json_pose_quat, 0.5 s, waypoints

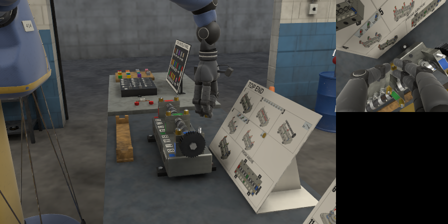R 806 -356 183, 1 0 -100, -64 -77 -1, 4, tips 0 -14 176, 15 13 177, -15 12 178. Base. Camera 561 -1335 513, 10 94 -31, 99 -11 -2
{"arm": {"position": [0.806, -0.356, 0.183], "rotation": [0.003, -0.940, 0.340, -0.007], "gripper": 0.004, "thumb": [0.000, -0.014, 0.176], "index": [0.015, 0.013, 0.177], "middle": [-0.015, 0.012, 0.178]}, "base": [0.000, 0.000, 0.000]}

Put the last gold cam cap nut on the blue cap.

{"arm": {"position": [0.767, -0.437, 0.205], "rotation": [0.002, -0.987, 0.161, -0.005], "gripper": 0.000, "thumb": [0.000, -0.009, 0.174], "index": [0.015, 0.009, 0.176], "middle": [-0.015, 0.008, 0.176]}}
